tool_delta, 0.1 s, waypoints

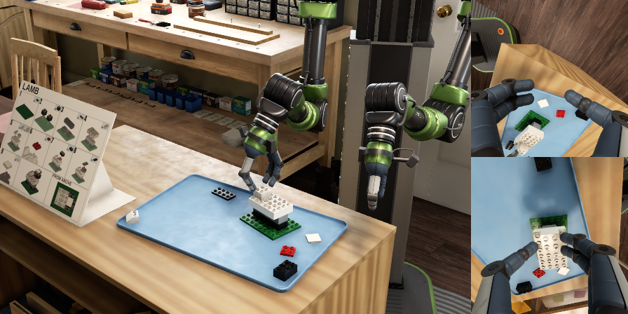R 59 719 1347, 1 100 3, 79 -3 62, 33, tips 0 -26 144, 12 25 146, -12 24 146. L 307 693 1197, 0 100 0, -30 0 -95, 42, tips 0 30 130, 12 -29 131, -12 -29 131. Base. Camera 827, 0 43 90, 100 1 0

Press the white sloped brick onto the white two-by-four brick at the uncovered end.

R592378481501499593505t500498502i500503501m500503501 L500500500500500500500t500500500i500500500m500500500 B500500500
